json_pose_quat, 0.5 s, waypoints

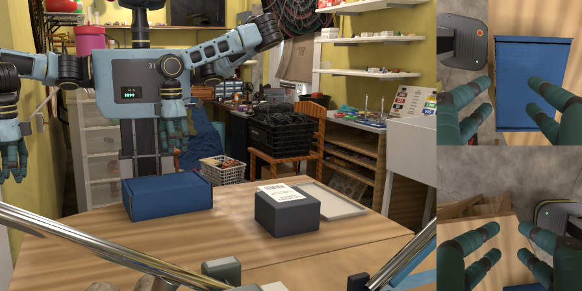R 474 -327 1021, 0 0 -100, -100 0 0, 20, tips 19 -18 131, 19 18 131, -19 18 131, -19 -18 131. L 361 63 1036, 3 2 -100, 98 18 4, 41, tips 19 29 131, 19 -29 131, -19 -29 131, -19 29 131. Base. Camera 1383 -49 1290, -95 22 -24, 23 97 -1
{"right": {"position": [0.474, -0.327, 1.021], "rotation": [0.000, -0.707, 0.708, 0.000], "gripper": 0.020, "thumb": [0.019, -0.018, 0.131], "index": [0.019, 0.018, 0.131], "middle": [-0.019, 0.018, 0.131], "ring": [-0.019, -0.018, 0.131]}, "left": {"position": [0.361, 0.063, 1.036], "rotation": [0.008, 0.639, 0.769, 0.017], "gripper": 0.041, "thumb": [0.019, 0.029, 0.131], "index": [0.019, -0.029, 0.131], "middle": [-0.019, -0.029, 0.131], "ring": [-0.019, 0.029, 0.131]}, "base": [0.000, 0.000, 0.000]}

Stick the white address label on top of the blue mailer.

{"right": {"position": [0.473, -0.323, 1.022], "rotation": [0.000, -0.707, 0.708, -0.001], "index": [0.019, 0.018, 0.132], "middle": [-0.019, 0.018, 0.132]}, "left": {"position": [0.360, 0.066, 1.037], "rotation": [0.009, 0.639, 0.769, 0.016], "index": [0.019, -0.030, 0.131], "middle": [-0.019, -0.028, 0.131]}, "base": [-0.042, 0.080, 0.082]}
